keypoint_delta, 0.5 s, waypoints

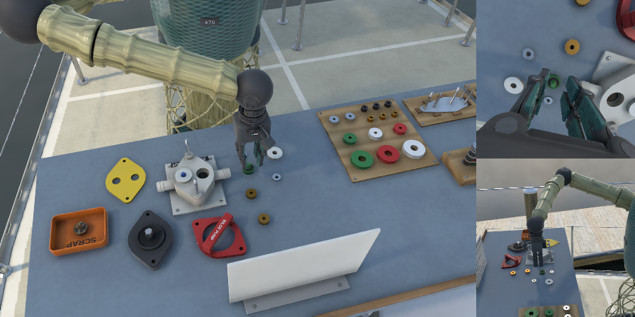R 28 798 638, -1 100 0, -97 0 -24, 30. Base. Camera 879, 0 78 62, 100 0 0

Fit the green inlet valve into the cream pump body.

R499550500501499501501499501 B500500500
